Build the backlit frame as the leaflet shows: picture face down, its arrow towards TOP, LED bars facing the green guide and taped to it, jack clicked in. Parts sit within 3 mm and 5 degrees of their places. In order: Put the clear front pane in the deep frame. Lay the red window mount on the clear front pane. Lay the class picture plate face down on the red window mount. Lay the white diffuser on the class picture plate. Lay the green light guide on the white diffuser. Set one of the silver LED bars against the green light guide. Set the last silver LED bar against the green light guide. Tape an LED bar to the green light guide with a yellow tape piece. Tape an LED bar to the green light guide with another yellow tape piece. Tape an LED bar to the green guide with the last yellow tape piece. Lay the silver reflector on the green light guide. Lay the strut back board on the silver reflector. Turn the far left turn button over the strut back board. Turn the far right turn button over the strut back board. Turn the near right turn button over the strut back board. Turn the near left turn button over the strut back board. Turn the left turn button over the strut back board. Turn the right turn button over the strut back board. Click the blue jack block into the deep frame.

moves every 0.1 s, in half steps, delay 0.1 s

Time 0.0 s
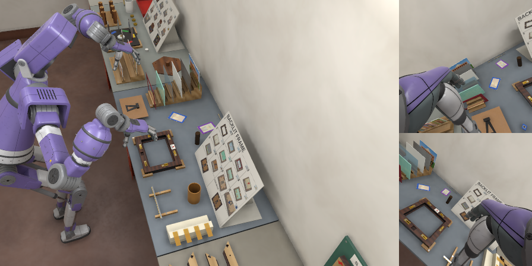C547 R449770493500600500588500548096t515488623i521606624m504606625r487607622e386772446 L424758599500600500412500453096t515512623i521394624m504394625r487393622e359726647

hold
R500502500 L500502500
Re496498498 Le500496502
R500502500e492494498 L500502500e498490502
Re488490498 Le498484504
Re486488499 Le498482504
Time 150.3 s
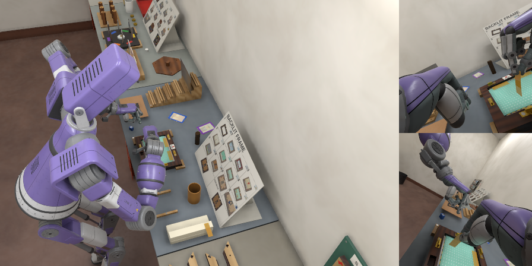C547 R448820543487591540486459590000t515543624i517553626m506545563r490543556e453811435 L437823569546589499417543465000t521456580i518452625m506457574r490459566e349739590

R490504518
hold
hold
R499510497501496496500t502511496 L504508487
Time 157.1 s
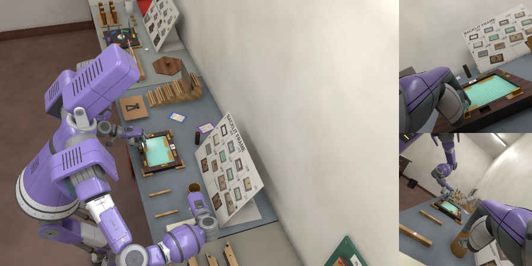C547 R505820447485586549476449582005t515533624i516561626m507544574r490540566e457782375 L446834542551586492416547472000t521456580i518454624m506457574r490459566e377763596

R558498414 L494464536501526498500i500499501
R558500414 L490444537505522510500i500499500
R555504417500498500500 L489444526506514513500
R550508426 L493470508
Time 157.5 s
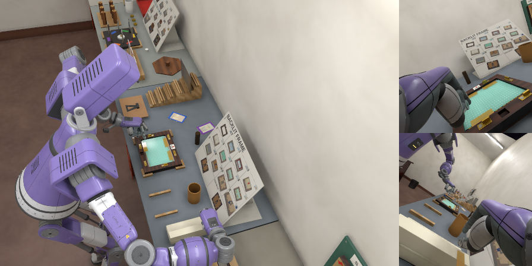C547 R518820429485585550475447581005t515532624i516561626m507544574r490540566e464780380 L444824549546588487411544486000t521456580i518454624m506457574r490459566e360747595

R544510437499498502500 L500492500499502502500
R527508465499498502500 L502500501i500498501
hold
hold
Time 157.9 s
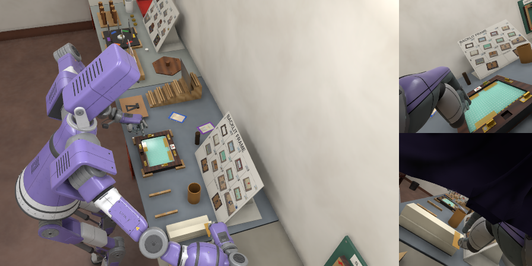C547 R524821420484584551474446580005t515533624i516561626m507544574r490540566e472777388 L444823549545588486411543487000t521456580i518453624m506457574r490459566e359746594

R499500502
Rt500497500i499503500
R499508502t500493500i499508500
R499514502
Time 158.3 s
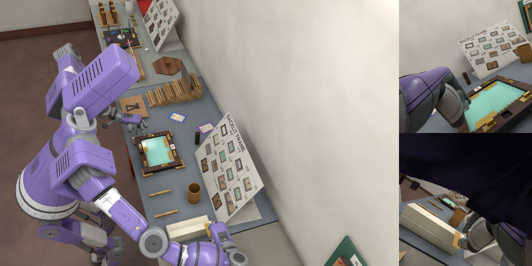C547 R524822420484585550474447581009t515530624i515564626m507544574r490540566e472777388 L444823549545588486411543487000t521456580i518452625m506457574r490459566e359746594

R499518502
R499518502
R499520504
R500520506
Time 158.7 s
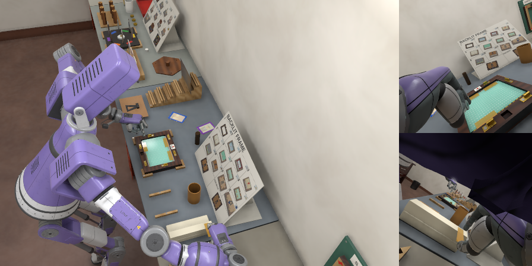C547 R523826421484585550474447581015t515526624i515568626m507544574r490540566e473778390 L444823549545588486411543487000t521456580i518452625m506457574r490459566e359746594

R499514510
R496506511
R497502508
hold
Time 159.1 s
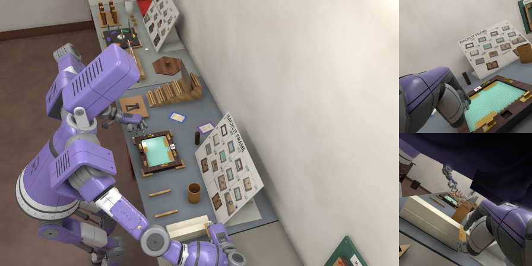C547 R523828423484585550474447581015t515526624i515568626m507544574r490540566e473780390 L444823549545588486411543487000t521456580i518452625m506457574r490459566e359746594

hold
hold
R498498499t500505500i500494500
R499494497
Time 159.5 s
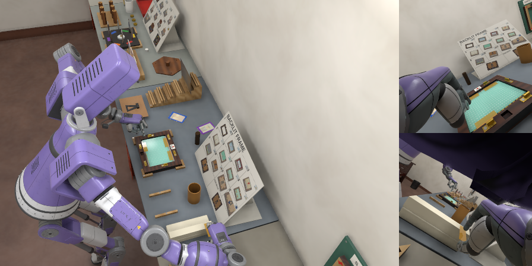C547 R523827423484585550474447581014t515526624i515567626m507544574r490540566e472780390 L444823549545588486411543487000t521456580i518452625m506457574r490459566e359746594

R501492498t500505500i500493500
R503492499t500504500i501493500
R501492498t500504500i501494500
R500492500t500504500i501493500
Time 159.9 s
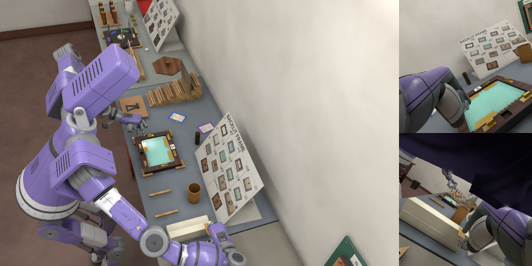C547 R523826422484585550474447581004t515533624i516559626m507544574r490540566e472779389 L444823549545588486411543487000t521456580i518452625m506457574r490459566e359746594

R500494500t500504500i501493500
R500496500t500504500i501494499
R500496500t500504500
Rt500504500
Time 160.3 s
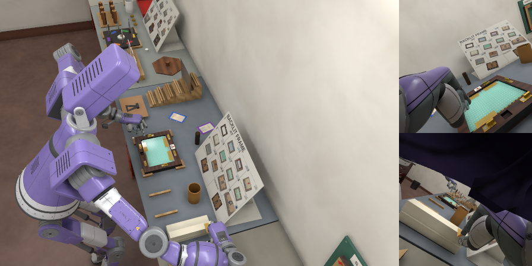C547 R523825422484585550474447581000t515537624i517551625m507544574r490540566e472779388 L444823549545588486411543487000t521456580i518452625m506457574r490459566e359746594

R501500498t500505500
R501502496t500505500i500501500
Rt500503499i500497499
R500500500t501506497i501492497m500500498r500500499
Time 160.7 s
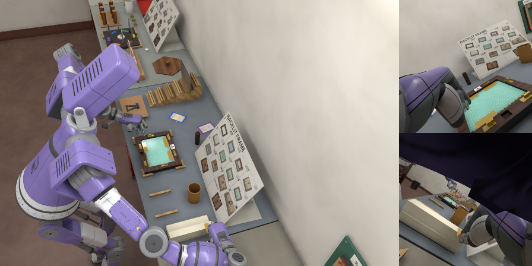C547 R523825422484585550474447581000t515540625i517553626m507544574r490540566e472779389 L444823549545588486411543487000t521456580i518452625m506457574r490459566e359746594

R500496500t501510496i502487496m500500497r500500497
R499492502t501511496i502489496m500500497
R499486504i502489496m500500497r500500497
R497480508t501511496m500500497r500500497e492492480
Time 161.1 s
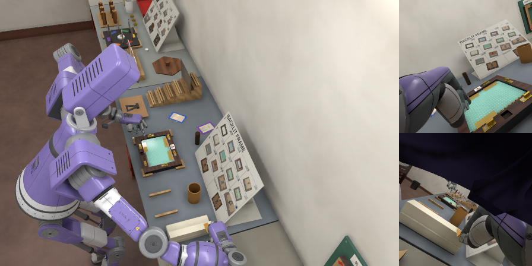C547 R523823422484585550474447581000t515540624i517550625m507544570r490540562e471779388 L444823549545588486411543487000t521456580i518452625m506457574r490459566e359746594

R496472511m500500497e489490477
R496468513m500500497r500500497
R496460511m500500497
R491456514500500500500m500500497r500501497
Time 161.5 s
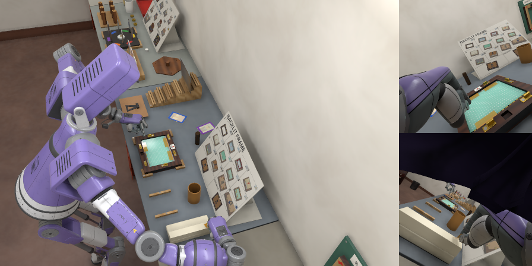C547 R522816425484585550474447581000t515540624i517551625m507544567r490541559e469777383 L444823549545588486411543487000t521456580i518452625m506457574r490459566e359746594

R471474537500502500500
R445494562500504500500m500501498
R430504576500504500500m500501498r500501499
R429508580502504501500e453502463
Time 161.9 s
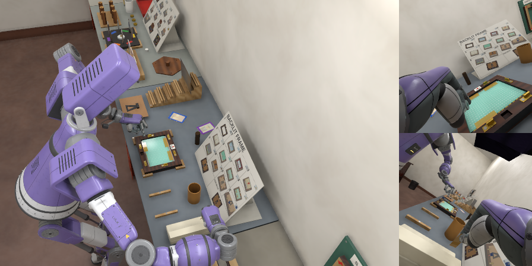C547 R512813437485586549476448582000t515540624i517551625m507545564r490542557e459778375 L444823549545588486411543487000t521456580i518452625m506457574r490459566e359746594

R434510577500504500500
R434508577499504502500
R436506578497506501500
R439506581497506501500
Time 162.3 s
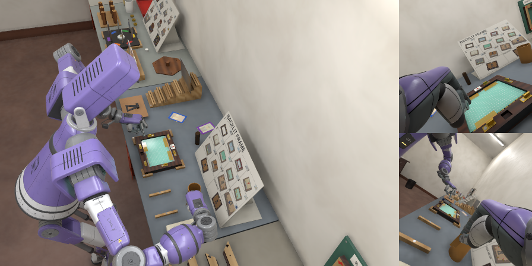C547 R498815454486586549479450584000t515540624i517551625m507545563r490542556e453778370 L444823549545588486411543487000t521456580i518452625m506457574r490459566e359746594

R442506584497506501500e498510506
R445506587496506501500e506512513
R447504590496504501500e512518521
R446502592496504501500
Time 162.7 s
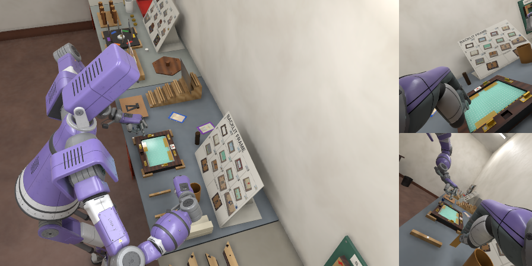C547 R485816472487588546482452586000t515540624i517551625m507545563r490542556e454781373 L444823549545588486411543487000t521456580i518452625m506457574r490459566e359746594

R448504592496504501500
R450506587496504501500
R449506588
R448506586497502501500
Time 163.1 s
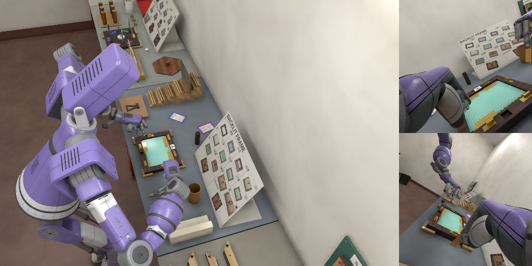C547 R474817492488589543485455588000t515540624i517551625m507545563r490542556e459788382 L444823549545588486411543487000t521456580i518452625m506457574r490459566e359746594

R447506588497502501500
R447508588496502499500
R446510585496502499500
R445510587497502501500
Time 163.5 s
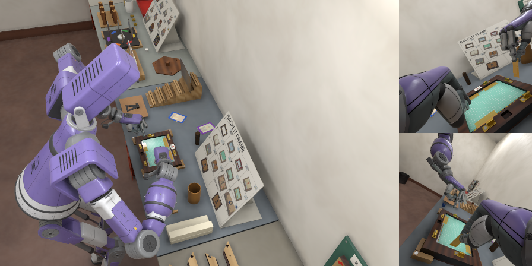C547 R462819511488590541486458589000t515540624i517551625m507545563r490542556e461798399 L444823549545588486411543487000t521456580i518452625m506457574r490459566e359746594

R446512585496502501500
R451514576494502500500
R469510549
hold
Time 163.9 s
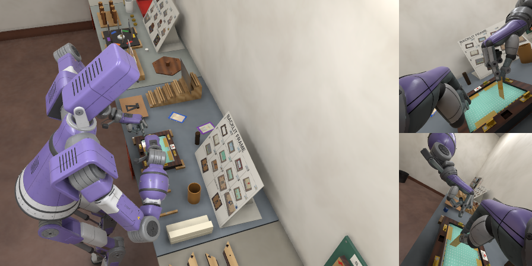C547 R452821527488592538487461591000t515540624i517551625m507545563r490542556e459806415 L444823549545588486411543487000t521456580i518452625m506457574r490459566e359746594

hold
hold
R496508499501500503500 L504506487
R495518496 L509512473502500501500
